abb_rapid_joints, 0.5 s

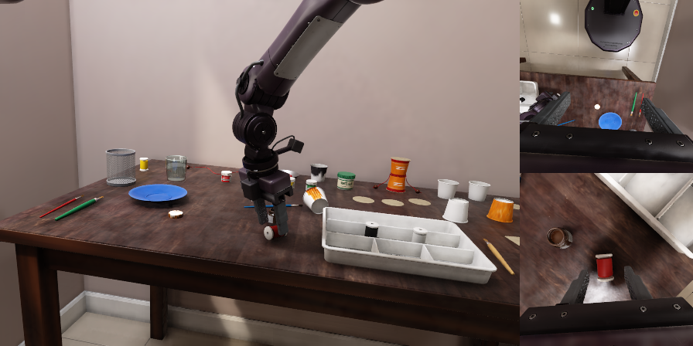R joints 72 44 -112 82 -52 -26 -10, 512 -307 37, 22 -20 -95, -68 -74 0, 54. L joints 158 6 -115 121 -35 49 -145, 303 -38 431, 0 0 -100, 0 100 0, 110. Torso joints 804. Camera -201 -389 317, 96 16 -24, 18 -98 7
T_ROB_R: MoveAbsJ [72.4,44.1,-111.7,82.4,-51.6,-25.7,-10.2], vmax, fine, tool0;
T_ROB_R: g_MoveTo 54.4;
T_ROB_L: MoveAbsJ [157.8,5.9,-115.2,121.0,-35.5,48.6,-145.4], vmax, fine, tool0;
T_ROB_L: g_MoveTo 110.0;
Set_torso [803.6];

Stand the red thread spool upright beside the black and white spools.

T_ROB_R: MoveAbsJ [69.6,39.1,-117.1,88.4,-50.0,-53.1,0.8], vmax, fine, tool0;
T_ROB_L: MoveAbsJ [157.8,5.9,-115.2,120.9,-35.5,48.7,-145.4], vmax, fine, tool0;
